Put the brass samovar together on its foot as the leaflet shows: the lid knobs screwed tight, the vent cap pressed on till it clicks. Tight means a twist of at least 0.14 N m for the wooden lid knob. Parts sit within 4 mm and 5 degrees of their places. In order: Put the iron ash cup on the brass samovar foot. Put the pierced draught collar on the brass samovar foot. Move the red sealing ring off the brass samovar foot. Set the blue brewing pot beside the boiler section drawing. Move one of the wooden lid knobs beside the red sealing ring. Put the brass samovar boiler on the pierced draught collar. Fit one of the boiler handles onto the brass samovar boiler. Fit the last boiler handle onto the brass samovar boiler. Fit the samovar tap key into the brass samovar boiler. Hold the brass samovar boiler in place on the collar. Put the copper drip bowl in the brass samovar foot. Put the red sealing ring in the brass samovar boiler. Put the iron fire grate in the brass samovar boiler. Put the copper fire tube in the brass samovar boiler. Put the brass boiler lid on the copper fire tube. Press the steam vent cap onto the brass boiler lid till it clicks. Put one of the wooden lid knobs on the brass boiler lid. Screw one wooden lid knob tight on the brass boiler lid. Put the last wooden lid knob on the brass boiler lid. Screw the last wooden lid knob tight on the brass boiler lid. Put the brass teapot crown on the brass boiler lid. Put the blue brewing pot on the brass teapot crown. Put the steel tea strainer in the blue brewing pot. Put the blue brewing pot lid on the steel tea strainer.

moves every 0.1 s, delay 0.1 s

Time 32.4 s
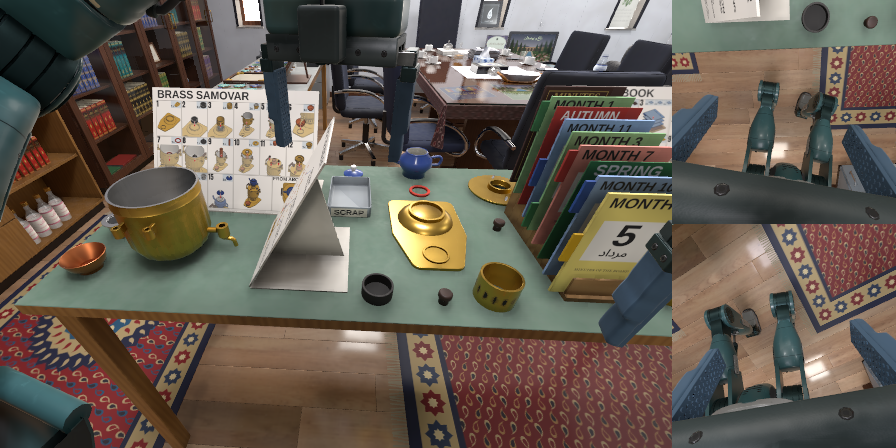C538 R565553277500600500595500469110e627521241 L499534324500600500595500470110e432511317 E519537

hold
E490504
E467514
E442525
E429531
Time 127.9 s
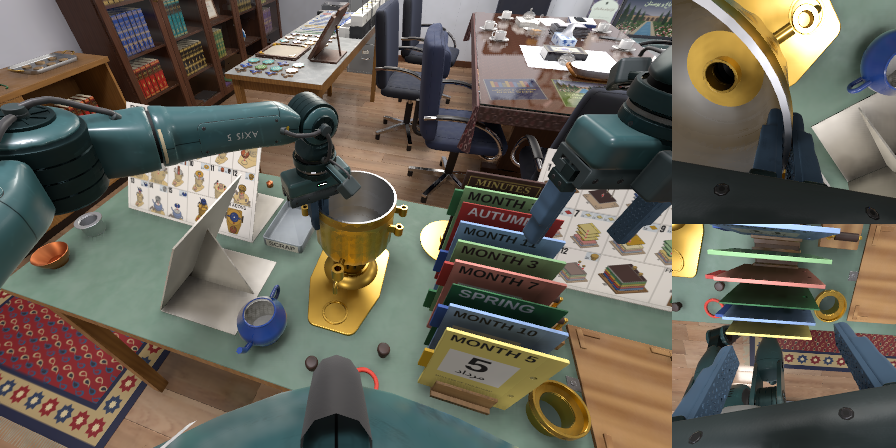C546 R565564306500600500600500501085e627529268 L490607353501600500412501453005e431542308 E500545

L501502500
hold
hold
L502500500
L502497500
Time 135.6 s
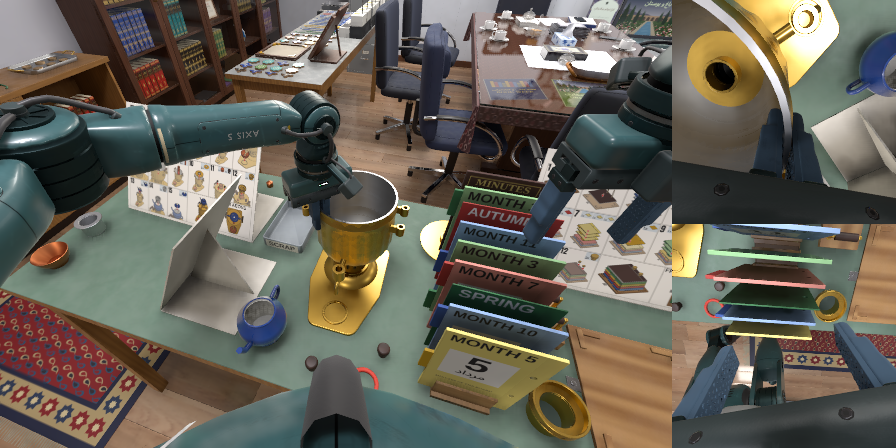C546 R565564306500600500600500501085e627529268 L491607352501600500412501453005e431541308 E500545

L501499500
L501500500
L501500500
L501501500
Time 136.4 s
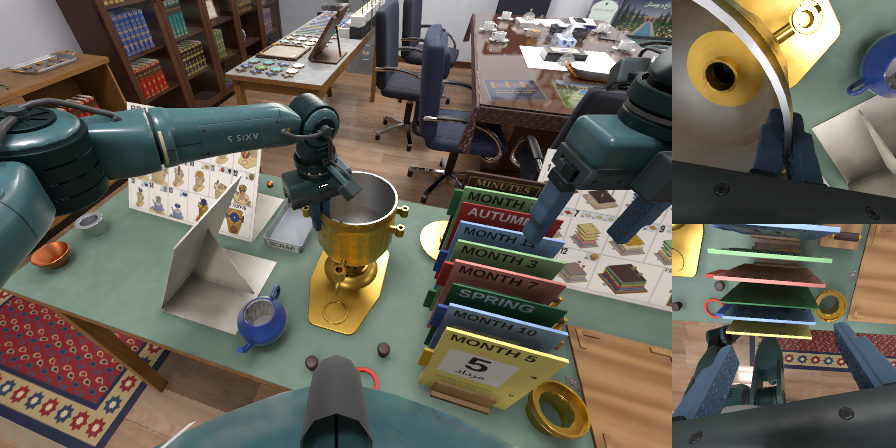C546 R565564306500600500600500501085e627529268 L491608353502600500412502453005e431542309 E500545

L501498500
L501495501
L501493501
hold
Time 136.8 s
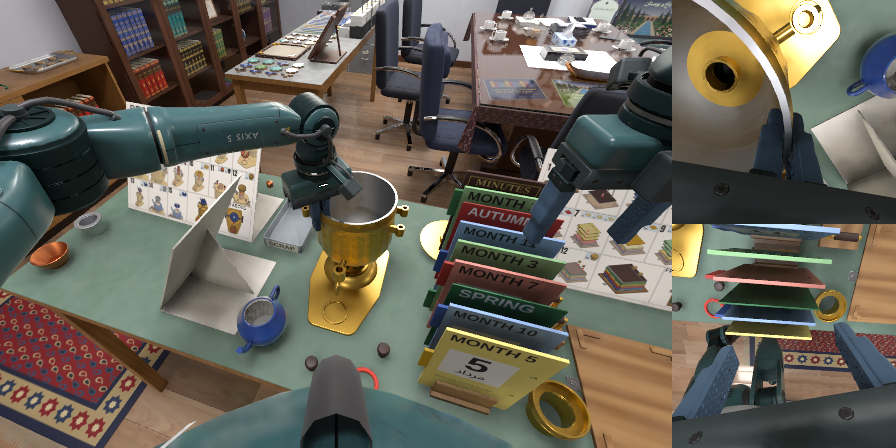C546 R565564305500600500600500501085e627529268 L491607352501600500412501452005e431542308 E500545

hold
L501495500
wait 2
L500496501
L500496502
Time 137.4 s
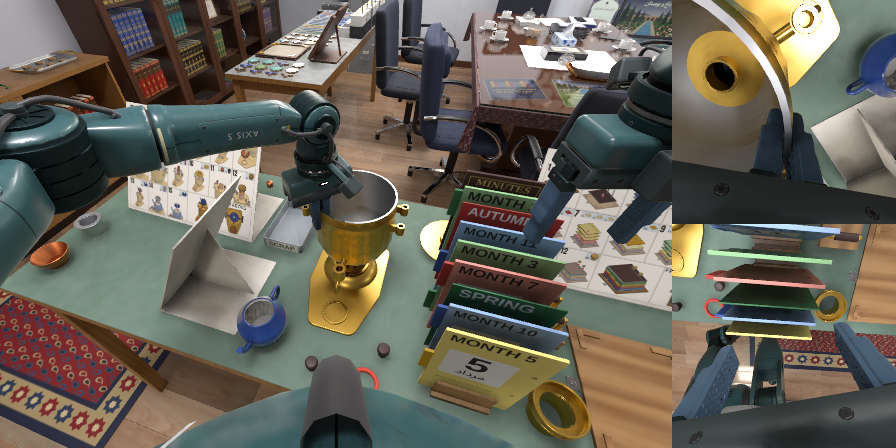C546 R565564306500600500600500501085e627529268 L491607352501600500412501452005e431541308 E500545

L499496503
L500496503
hold
hold
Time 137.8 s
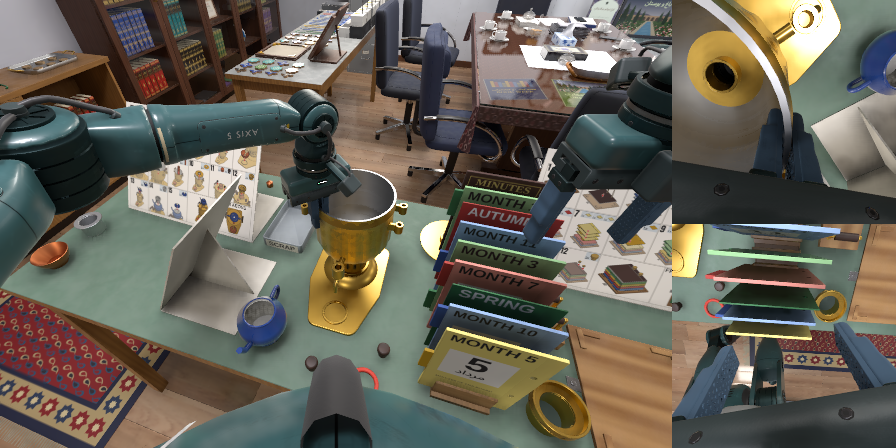C546 R565564306500600500600500501085e627529268 L490607354501600500412501452005e431542308 E500545

L501497500
L500499500
L500500500
L501500500
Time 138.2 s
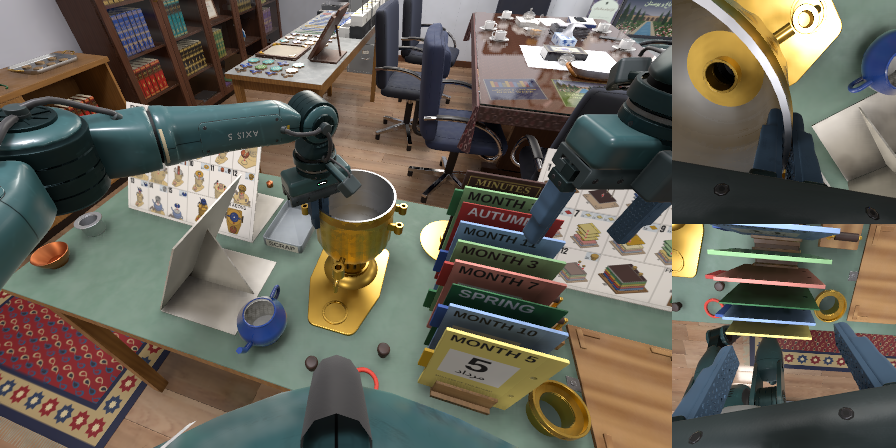C546 R565564306500600500600500501085e627529268 L490607354501600500412501452005e431542308 E500545

L501499500
L501499500
hold
L501497500
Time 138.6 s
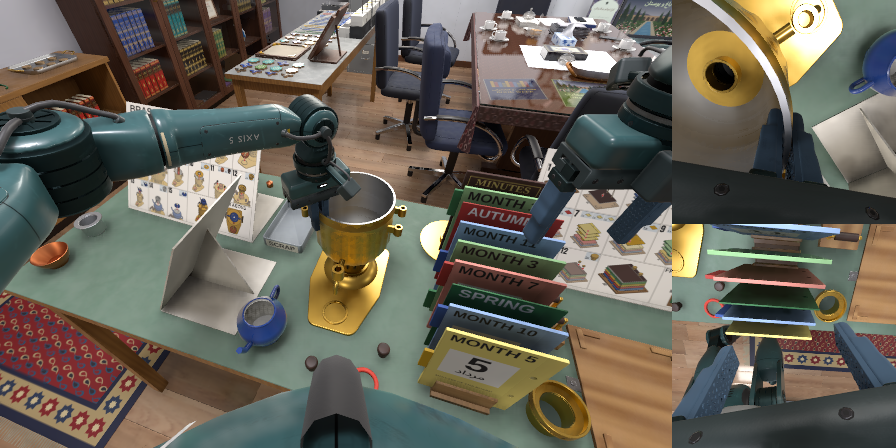C546 R565564306500600500600500501085e627529268 L490609354501600500412501452005e431543308 E500545

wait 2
L501498500
L501499500
hold
L501498500
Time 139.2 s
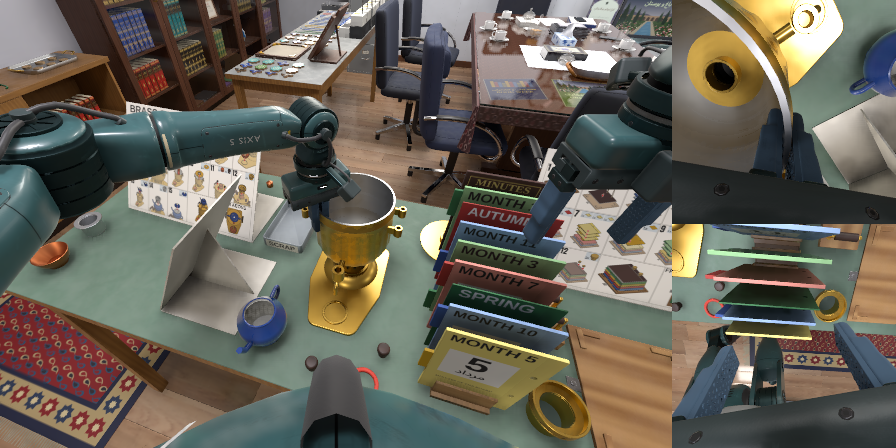C546 R565564306500600500600500501085e627529268 L490609354501600500412501452005e431543308 E500545

hold
hold
L501501500500501500514
L501501500500501500511
hold
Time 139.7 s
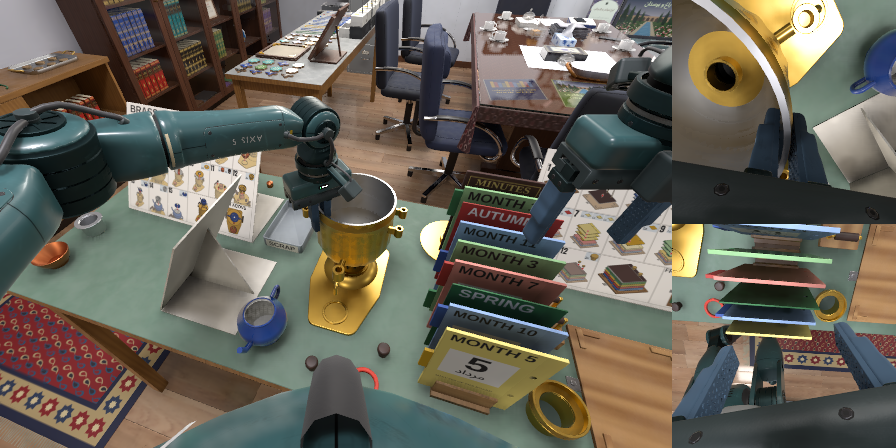C546 R565564306500600500600500501085e627529268 L491609354500600500412500453014e432543309 E500545

hold
hold
hold
hold
hold
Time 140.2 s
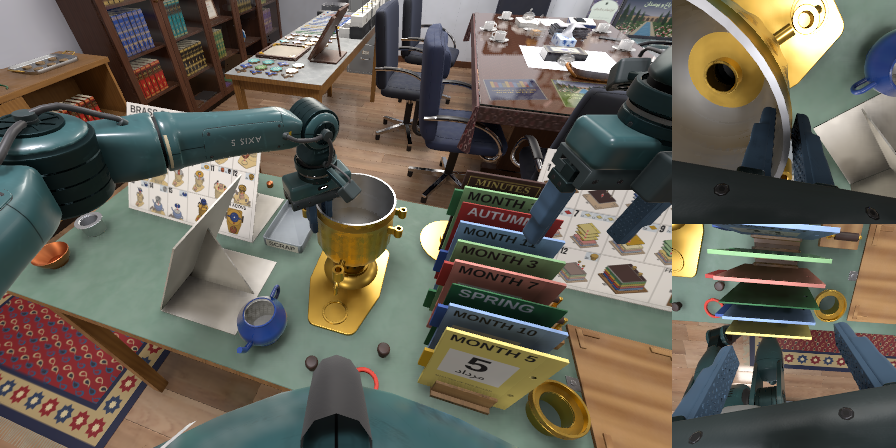C546 R565564306500600500600500501085e627529268 L491610354501600500412501453016e432543309 E500545

hold
L499501500
hold
L499501500
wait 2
R501500500500504500503 L500493500
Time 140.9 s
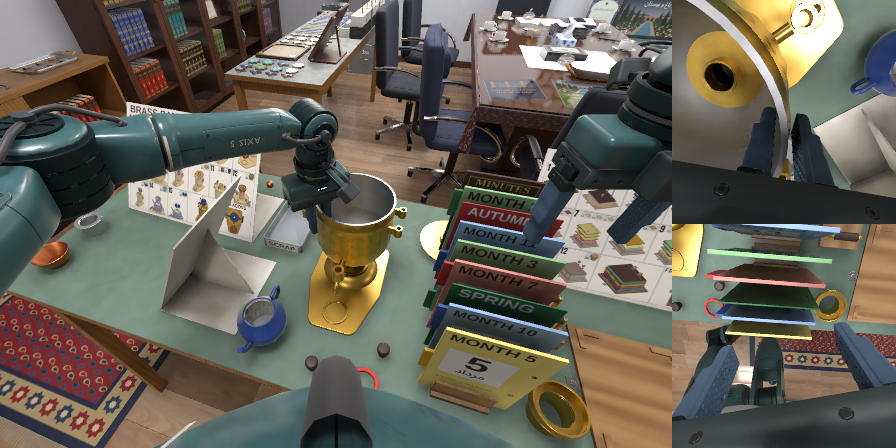C546 R565564306500600500600500501085e627529268 L490610354501600500412501453016e431543309 E500545

R502500501500508500497 L500485500
R504500501500513500500 L500473500
R505500502500517500494 L499465499500502500500
R505500502500519500500 L496466496500508500500
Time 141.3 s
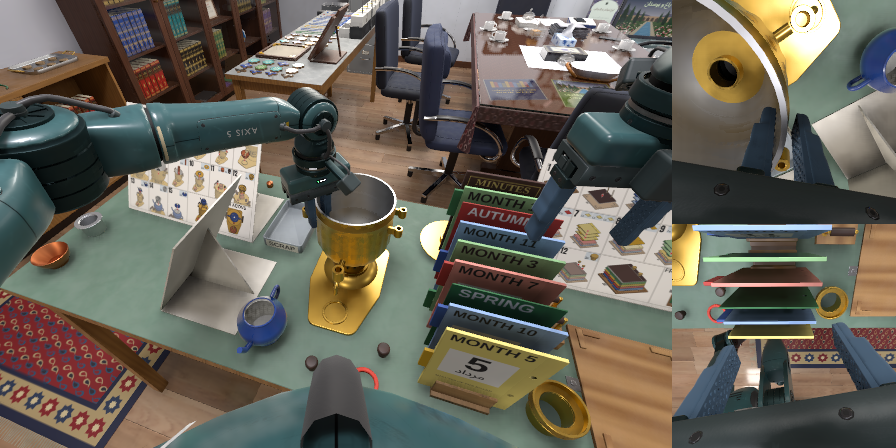C546 R566564306500600500600500490082e627529268 L490604354501600500412501453016e431540309 E500545

R505500502500519500500 L493472493500514500500
R505500502500519500500 L490480492500517501500
R505500502500519500497 L490488491500518501500
R505500502500519500507 L490492491500519500500
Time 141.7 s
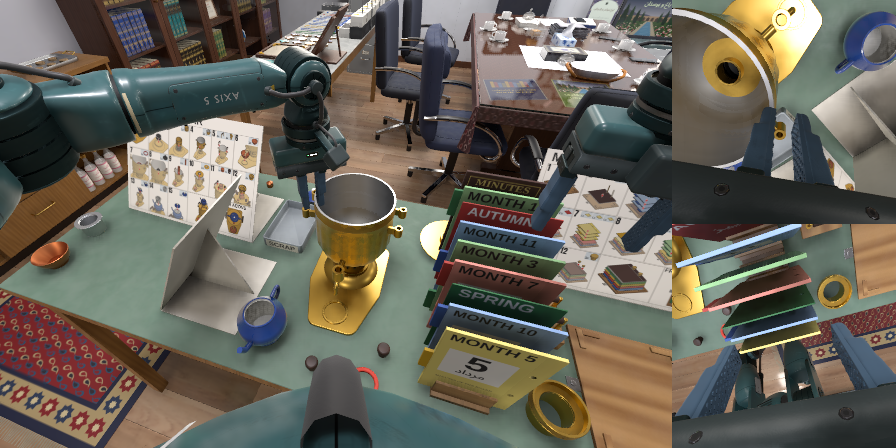C546 R569564307500600500591500460077e628530266 L487591351501600501404501472016e425534307 E500545

R505500502500519500500 L490494491499519500500
R505500502500519500500 L489495491499519500500
R505500502500519500497 L490495491500519500500
R505500501500519500507 L490494491500519500500
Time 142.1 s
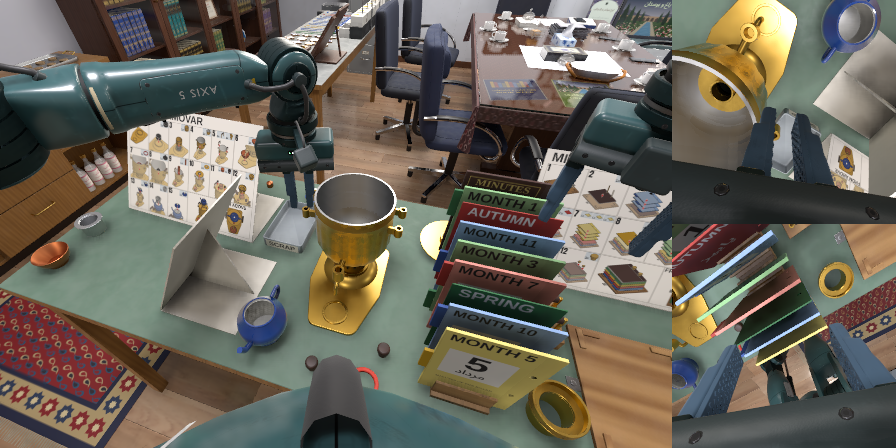C546 R571565308500600500576500435077e629530265 L483589347501600500400501501016e419533305 E500545

R505500501500519500508 L489494491500519500500
R505500502500519500500 L489495491500519500500
R505500502500519500500 L490495492500519501500
R505500502500519500500 L490494491500519501500
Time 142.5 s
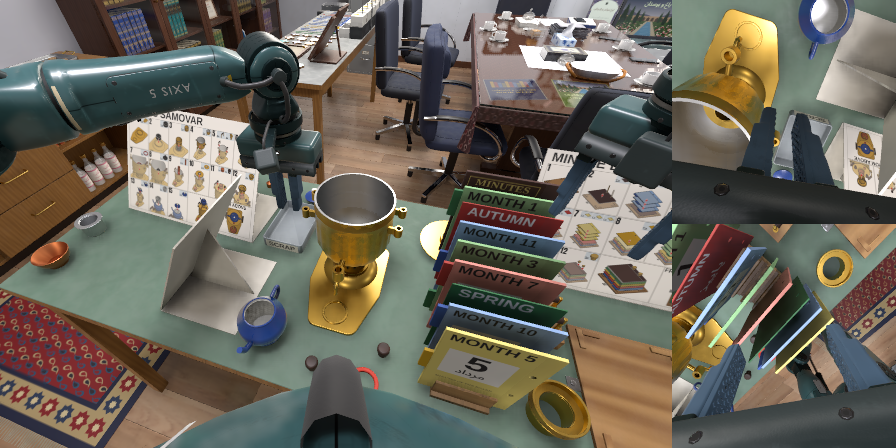C546 R573565308500600500558500418073e629531264 L479586343501600500403501525016e415532304 E500545

R505500502500519500497 L490494491500519500500
R505499502500519500500 L489495491500519500500
R505499502500519500500 L490495491499519500500
R505500502500519500500 L490495491499518500500
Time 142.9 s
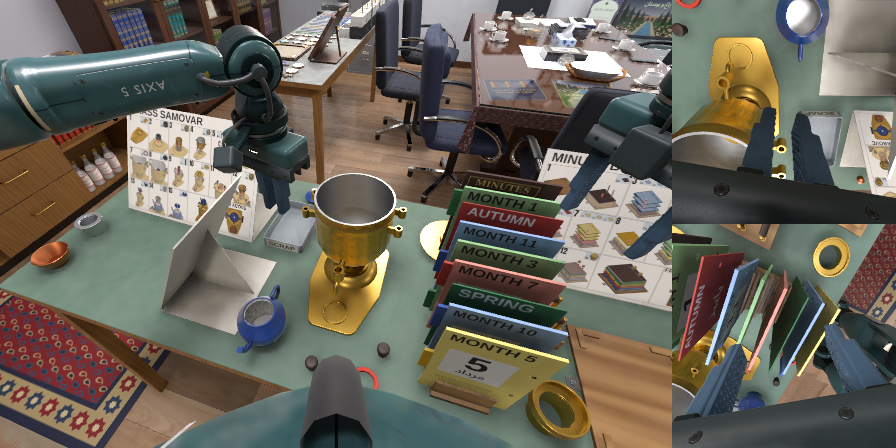C546 R575564309500600500532500405070e630531263 L474584340501600500414501552016e410532301 E500545

R505501502500519500497 L490495491500518500500e489495493
R505501502500519500500e501496495 L489494491500519500500
R505500502500519500500e501496496 L490494491500519501500
R505500502500519500500 L490494491500519501500
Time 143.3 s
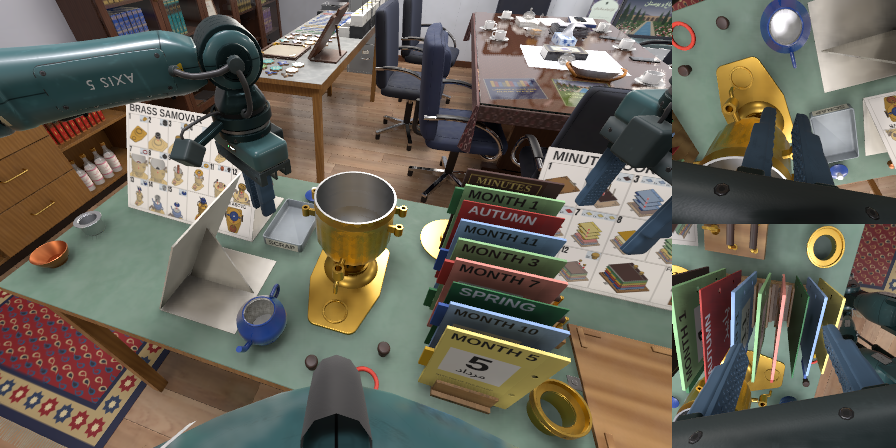C546 R577564310500600500504500400067e630530262 L470581336501600499432501573016e405529298 E500545

R505502501500519500496 L490495491500519500500
R505501502500519500500 L490495491500519500500
R504501502500519500500 L489495491500519500500
R504502502500519500500 L489494491500519500500
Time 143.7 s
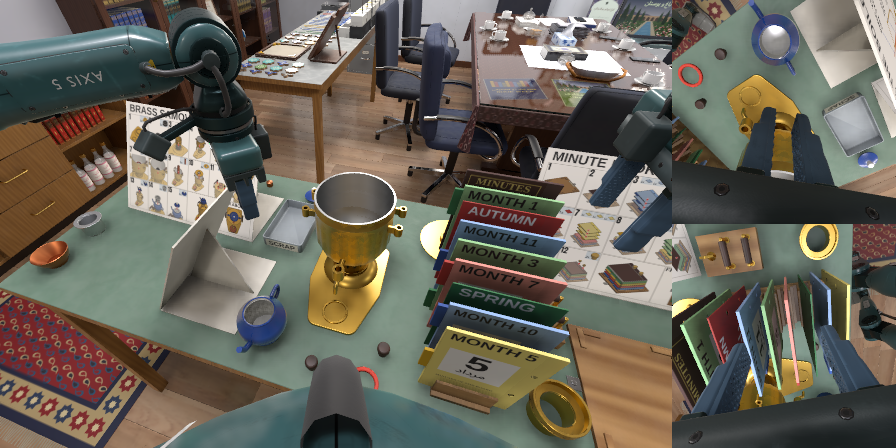C546 R579564311500600500476500403063e630530261 L466579332500600500456500590016e401529296 E500545

R505502502500519500497 L489494491499519500500
R505502501500519500500 L490495491499518500500
R505502501500519500500 L490495491500519500500
R505503502500519500500 L490494491500519500500
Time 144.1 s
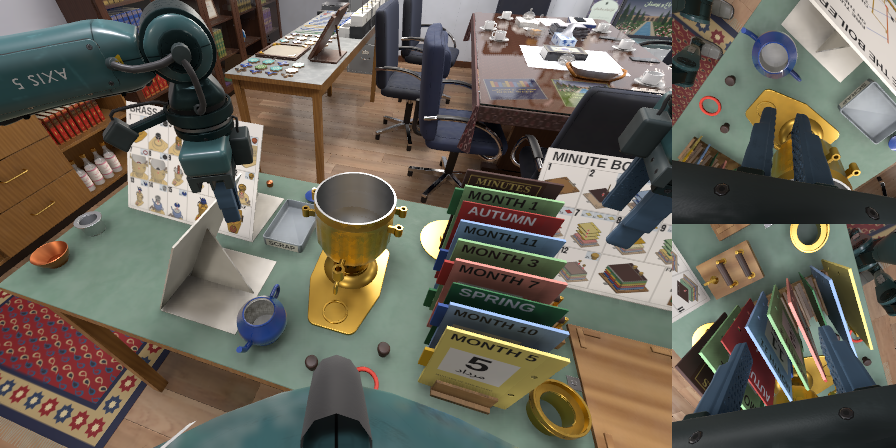C546 R581565312500600500446500416060e631531260 L461576327500600499486501599016e395529291 E500545

R505503502500519499497 L490494491500519501500
R505503502500519499507 L490495492500519501500
R504503502500519500500 L490495491500519500500
R504504502500519500500 L489495491500518500500
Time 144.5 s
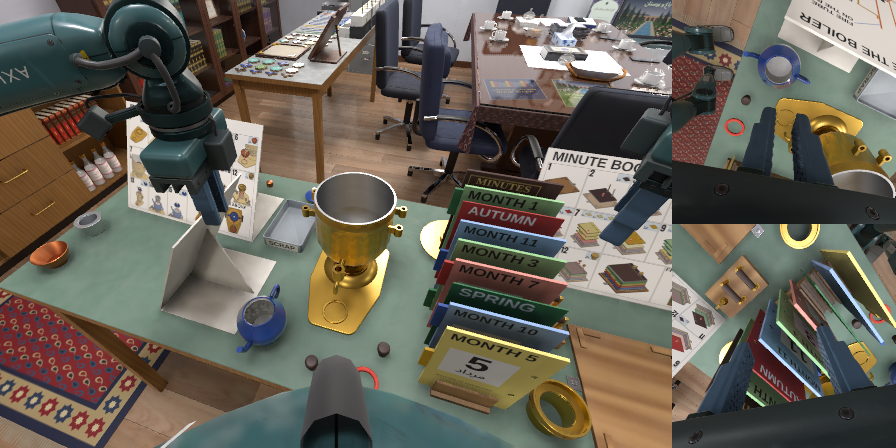C546 R583567313500600500425500434057e631532259 L457574323500600500514500599016e391530288 E500545

R505504502500519500497 L489495491500519500500
R505504502500519500507 L490494491500519500500
R505504502500519500507e501498496 L490494491500519500500
R505504502500519500500 L490495491500519500500
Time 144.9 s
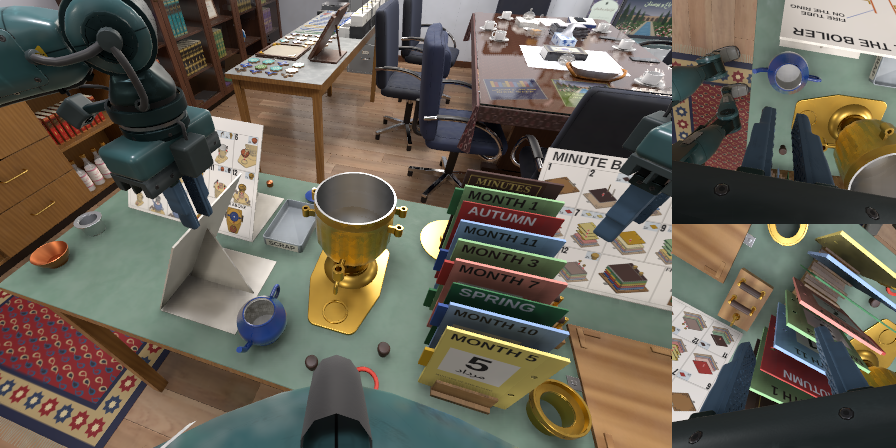C546 R585568313500600500411500455054e632533259 L453572320500600500538500592016e388530285 E500545

R504504502500519500500 L490495491500519500500
R504505501500519500500 L490495491499519500500
R505505501500519500497 L490495491499518501500e491498490
R505505502500519500507 L490495491500519501500e492497490
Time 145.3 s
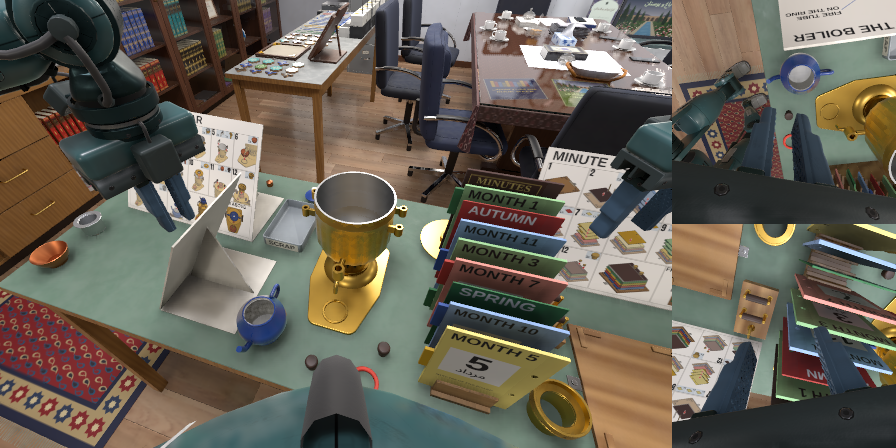C546 R587570314500600500401500485049e632532257 L448569315500600500565500576016e384530280 E500545

R504505502500519500500 L489494491500519500500
R504505502500519500500 L489494491500519500500
R505506502500519500497 L490495491500519500500
R505506502500519500507 L490495491500519500500
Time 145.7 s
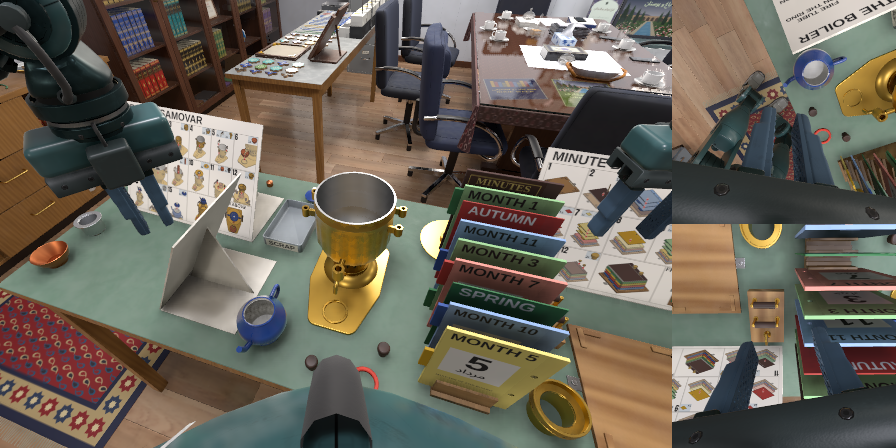C546 R589572315500600500401500510049e632533257 L444567312500600500582500557016e381530276 E500545

R505506501500519500500 L490495492500518500500
R504505502500519500500 L490495491500518500500
R504505502500519500496 L490494491500519500500
R504505502500519500500 L490494491500519500500
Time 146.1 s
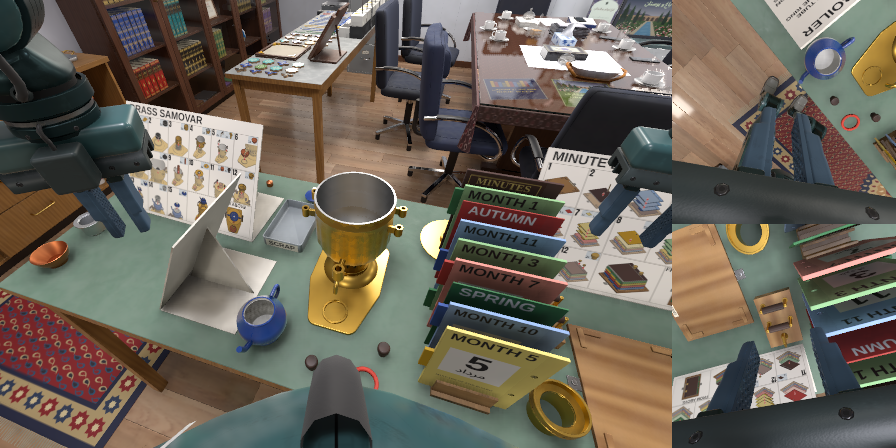C546 R591574316500600500408500538046e633534256 L440565308500600500595500532016e378531272 E500545

R505506501500519500500 L490495492500518501500
R505506501500519500500 L492496493500515501500
R505505502500519500497 L494497495499510500500
R505505502500519499500 L497499497499505500500
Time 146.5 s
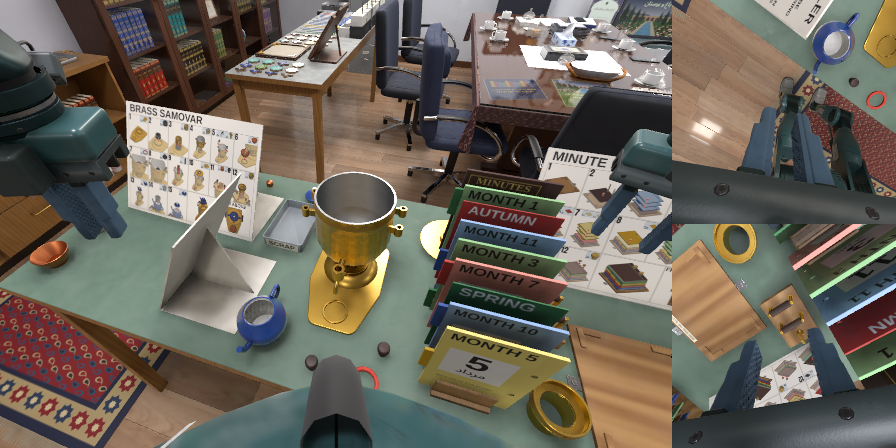C546 R593577317500600500424500565039e633535255 L436562304500600501600500505016e375532267 E500545

R505506502500519499500 L499500499500502500500
R504506502500519500500 L500500500
R504505502500519500497
R504505502500519500507
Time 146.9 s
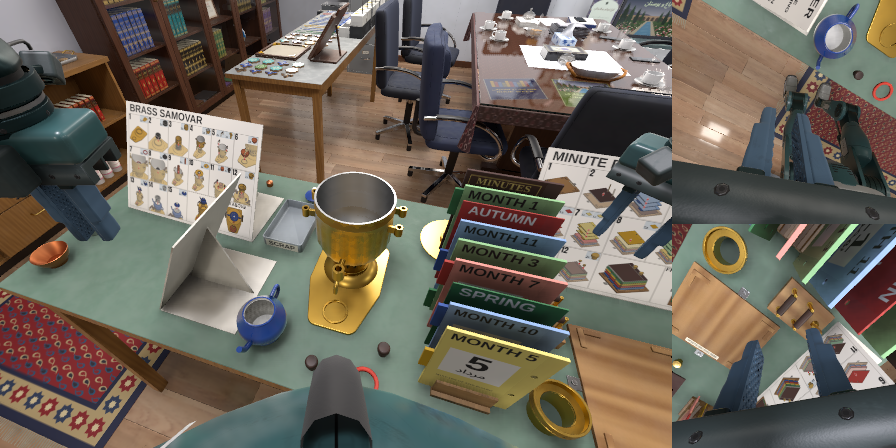C546 R595579317500600500446500584036e633536254 L435562304500600500600500502016e375532267 E500545

R505506502500519500500
R505506501500519500500
R505505502500519500497
R504505502500519500507
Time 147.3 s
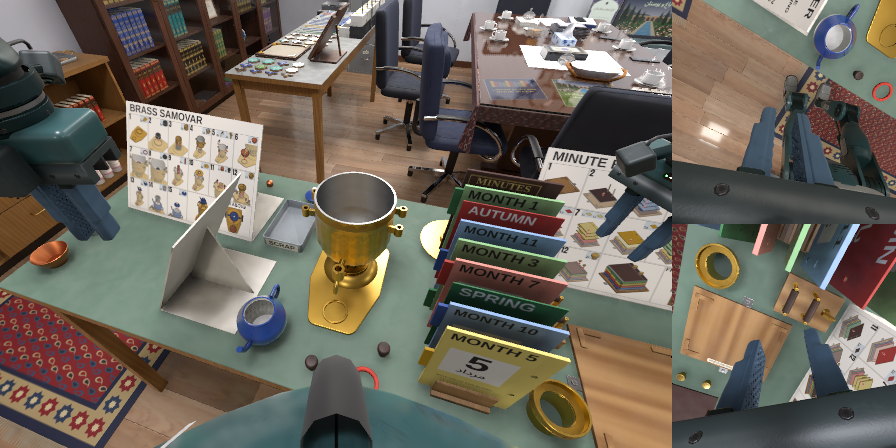C546 R597582318500600500469500595036e633536254 L435562304500600500600500502016e375532267 E500545

R504505502500518500500
R503504501500514500500e500498498
R503503501500510500500e500497499
R501501501500506500500
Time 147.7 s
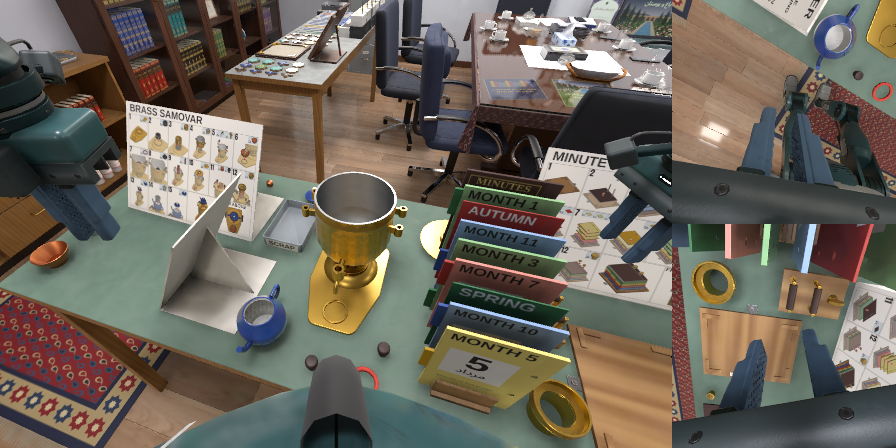C546 R598584319500600500494500600033e633536253 L435562304500600500600500502016e375532267 E500545

R500501500500502500500
hold
hold
hold
B502504494
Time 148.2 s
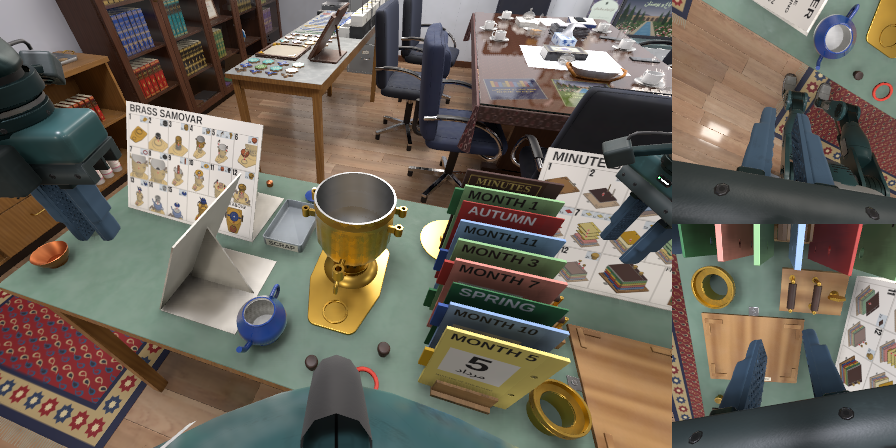C546 R599584319500600500499500600033e633536253 L435562304500600500600500502016e375532267 E500545

B505510484
B509518473
B513524463
B515529456
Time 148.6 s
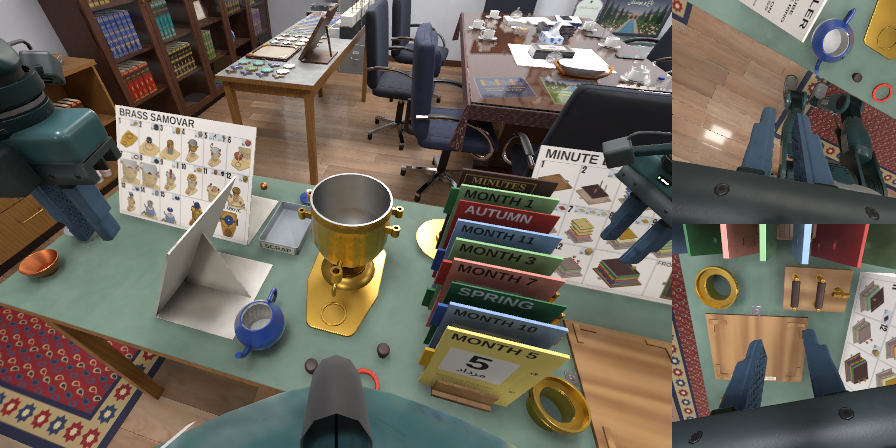C546 R598584319500600500499500600033e632536252 L435562304500600500600500502016e374532270 E500545

B516532452
B517533451
B517532452
B515528456
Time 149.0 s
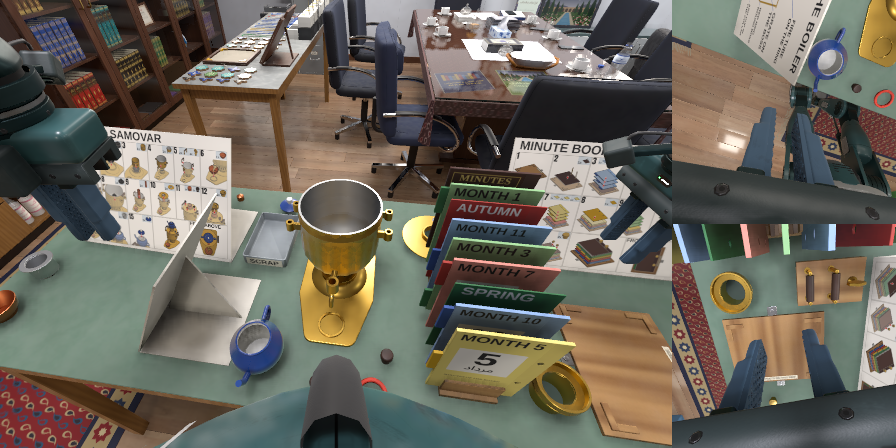C546 R599584319500600500499500600033e633536253 L435562304500600500600500502016e375532267 E500545

B513524463
B509518472
B505511483
hold
